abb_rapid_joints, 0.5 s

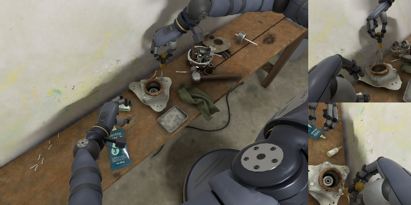R joints 75 27 -79 97 65 -59 15, 557 15 194, 6 1 -100, 58 82 4, 15, tips 15 31 124, 24 61 125, 6 60 125, -10 42 58, -22 41 52. L joints 42 73 -69 97 162 -33 -76, 490 248 129, 6 -63 -78, -71 52 -47, 35, tips 15 -22 125, 24 -72 126, 6 -73 125, -10 -40 65, -21 -39 59. Torso joints 628. Base. Camera 137 405 783, 41 -33 -85, -66 -75 -3
T_ROB_R: MoveAbsJ [75.4,27.4,-78.6,97.4,65.3,-58.5,15.4], vmax, fine, tool0;
T_ROB_R: g_MoveTo 14.8;
T_ROB_R: Set_thumb [14.7,30.6,124.3];
T_ROB_R: Set_index [23.6,61.0,125.5];
T_ROB_R: Set_middle [6.2,59.7,125.1];
T_ROB_R: Set_ring [-9.9,41.8,57.8];
T_ROB_R: Set_little [-21.9,41.2,52.2];
T_ROB_L: MoveAbsJ [42.1,73.4,-68.7,97.5,162.2,-32.8,-75.9], vmax, fine, tool0;
T_ROB_L: g_MoveTo 35.2;
T_ROB_L: Set_thumb [15.4,-22.4,124.6];
T_ROB_L: Set_index [23.6,-71.8,125.7];
T_ROB_L: Set_middle [6.4,-73.3,125.2];
T_ROB_L: Set_ring [-9.5,-40.1,65.4];
T_ROB_L: Set_little [-21.4,-39.0,59.1];
Set_torso [628.1];
Set_base [0.0,0.0,0.0];

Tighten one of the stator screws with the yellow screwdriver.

T_ROB_R: MoveAbsJ [74.0,19.9,-79.7,103.3,37.6,-84.2,69.6], vmax, fine, tool0;
T_ROB_R: g_MoveTo 0.6;
T_ROB_R: Set_thumb [15.1,37.4,123.2];
T_ROB_R: Set_index [22.7,59.2,124.1];
T_ROB_R: Set_middle [6.0,55.0,123.3];
T_ROB_R: Set_ring [-10.2,42.4,58.4];
T_ROB_R: Set_little [-21.7,41.2,52.1];
T_ROB_L: MoveAbsJ [32.6,65.0,-57.9,96.0,163.8,-29.0,-61.6], vmax, fine, tool0;
T_ROB_L: g_MoveTo 31.6;
T_ROB_L: Set_thumb [14.7,-23.3,123.9];
T_ROB_L: Set_index [23.2,-70.2,125.4];
T_ROB_L: Set_middle [6.4,-70.3,124.8];
T_ROB_L: Set_ring [-9.5,-40.1,66.2];
T_ROB_L: Set_little [-20.5,-39.0,59.3];
Set_base [0.0,0.1,0.0];
